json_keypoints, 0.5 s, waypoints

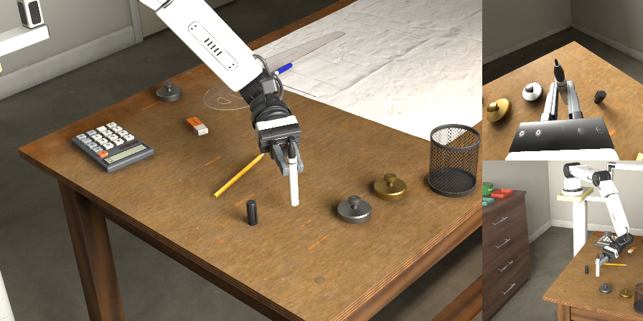R 628 319 90, 82 -48 -31, -50 -87 0, 13. Camera 1405 -488 777, -64 57 -51, 70 71 -8
{"arm": {"points": [529.8, 375.8, 127.1, 636.8, 333.2, 89.6, 620.0, 304.3, 89.5]}}

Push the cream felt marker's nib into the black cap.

{"arm": {"points": [529.9, 375.9, 119.0, 633.7, 327.5, 81.8, 623.7, 310.2, 81.8]}}
